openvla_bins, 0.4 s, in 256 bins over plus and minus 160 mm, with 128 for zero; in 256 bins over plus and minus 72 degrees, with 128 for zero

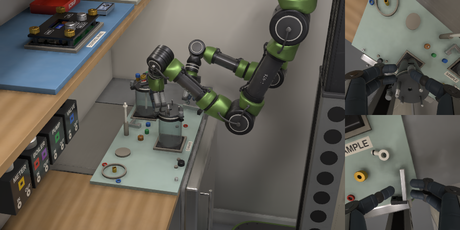R 77 -57 2289, -1 87 49, 40 -45 80, 28, tips 0 -23 129, 12 22 130, -12 22 130. L -59 -18 1928, 2 91 42, -31 -39 87, 24, tips 0 23 134, 12 -18 130, -12 -18 130. Base. Camera 1117, 0 -87 -49

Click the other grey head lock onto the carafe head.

128 128 128 128 128 128 57 128 128 128 128 128 128 128 128 128 128 127 128 128 128 128 47 128 122 123 128 128 128 128 128 128 128 128 128
